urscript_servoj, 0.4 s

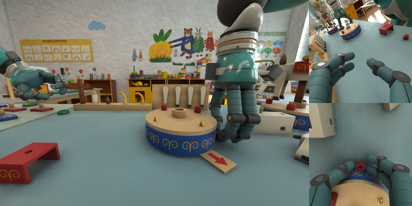R joints 130 65 -93 126 100 -74 -97, 405 -109 25, -4 2 -100, -100 -5 4, 23, tips 0 -21 146, 12 20 147, -12 19 146. L joints 120 91 -120 69 0 97 116, 471 353 91, -24 -90 -35, -80 39 -46, 23, tips 0 21 146, 12 -19 147, -12 -19 147. Torso joints 298. Base. Head 6 12. Camera 178 10 128, 97 11 -21, 11 -99 0
servoj([2.2698, 1.1430, -1.6249, 2.2056, 1.7390, -1.2872, -1.6875]) # right
rq_move(208) # right
set_thumb([0.000, -0.021, 0.146]) # right
set_index([0.012, 0.020, 0.147]) # right
set_middle([-0.012, 0.019, 0.146]) # right
servoj([2.0928, 1.5865, -2.0914, 1.2098, -0.0042, 1.6979, 2.0244]) # left
rq_move(209) # left
set_thumb([0.000, 0.021, 0.146]) # left
set_index([0.012, -0.019, 0.147]) # left
set_middle([-0.012, -0.019, 0.147]) # left
set_torso([0.298])
set_base([0.000, 0.000, 0.0000])
set_head([0.1106, 0.2092])

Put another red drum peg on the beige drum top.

servoj([2.2559, 1.1382, -1.6305, 2.2059, 1.7202, -1.2781, -1.6832]) # right
set_index([0.012, 0.019, 0.147]) # right
set_middle([-0.012, 0.019, 0.147]) # right
set_base([0.000, 0.000, -0.0003])
